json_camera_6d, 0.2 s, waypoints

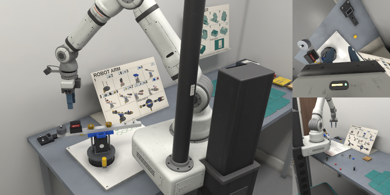R -320 24 1262, -3 89 45, -4 -45 89, 45. Base. Camera 827, 2 -89 -45
{"arm": {"position": [-0.320, 0.024, 1.262], "rotation": [-0.999, -0.009, -0.054, -0.044, -0.451, 0.891], "gripper": 0.045}, "base": [0.000, 0.000, 0.000]}

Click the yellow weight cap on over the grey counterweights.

{"arm": {"position": [-0.318, 0.025, 1.321], "rotation": [-0.998, 0.006, -0.066, -0.061, -0.455, 0.889], "gripper": 0.045}, "base": [0.000, 0.000, 0.000]}
